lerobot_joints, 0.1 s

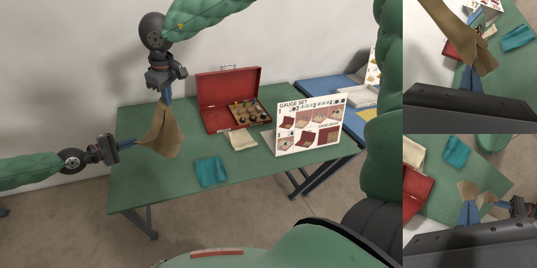R joints 124 28 -121 121 -70 64 33, 618 -20 434, 0 2 -100, -73 68 2, 2. L joints 83 66 -117 128 101 8 -97, 615 143 262, 43 -85 -29, -53 2 -85, 2. Torso joints 889. Base. Head -14 49. Camera 140 -16 795, 63 -16 -76, -25 -97 0
{"right_j1.pos": 123.7, "right_j2.pos": 28.4, "right_j3.pos": -120.7, "right_j4.pos": 120.6, "right_j5.pos": -69.5, "right_j6.pos": 63.8, "right_j7.pos": 32.6, "right_grip.pos": 2, "left_j1.pos": 83.0, "left_j2.pos": 66.2, "left_j3.pos": -116.8, "left_j4.pos": 128.3, "left_j5.pos": 101.4, "left_j6.pos": 7.9, "left_j7.pos": -96.8, "left_grip.pos": 2, "t1.pos": 888.9, "forward.pos": 0.0, "left.pos": 0.0, "turn_left.pos": 0.0, "pan.pos": -14.3, "tilt.pos": 48.6}

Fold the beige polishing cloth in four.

{"right_j1.pos": 124.4, "right_j2.pos": 29.7, "right_j3.pos": -121.9, "right_j4.pos": 122.2, "right_j5.pos": -69.1, "right_j6.pos": 60.6, "right_j7.pos": 40.1, "right_grip.pos": 0, "left_j1.pos": 78.6, "left_j2.pos": 68.2, "left_j3.pos": -108.8, "left_j4.pos": 129.2, "left_j5.pos": 102.9, "left_j6.pos": -1.1, "left_j7.pos": -93.4, "left_grip.pos": 1, "t1.pos": 888.3, "forward.pos": -0.1, "left.pos": 0.1, "turn_left.pos": 0.0, "pan.pos": -14.3, "tilt.pos": 48.6}
